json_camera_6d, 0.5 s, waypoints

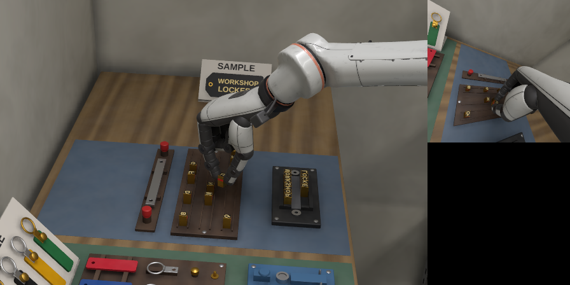R 17 56 1318, -5 84 54, -81 -36 47, 0, tips 21 52 176, 23 80 178, 9 64 89, -14 60 80, -31 59 72. Base. Camera 799, 3 -86 -51
{"arm": {"position": [0.017, 0.056, 1.318], "rotation": [-0.590, 0.407, -0.697, -0.805, -0.356, 0.474], "gripper": 0.000, "thumb": [0.021, 0.052, 0.176], "index": [0.023, 0.080, 0.178], "middle": [0.009, 0.064, 0.089], "ring": [-0.014, 0.060, 0.080], "little": [-0.031, 0.059, 0.072]}, "base": [0.000, 0.000, 0.000]}

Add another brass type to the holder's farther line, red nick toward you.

{"arm": {"position": [0.041, 0.057, 1.317], "rotation": [-0.026, 0.511, -0.859, -0.997, -0.077, -0.015], "gripper": 0.000, "thumb": [0.023, 0.065, 0.172], "index": [0.025, 0.069, 0.174], "middle": [0.009, 0.064, 0.089], "ring": [-0.015, 0.060, 0.080], "little": [-0.030, 0.059, 0.072]}, "base": [0.000, 0.000, 0.000]}
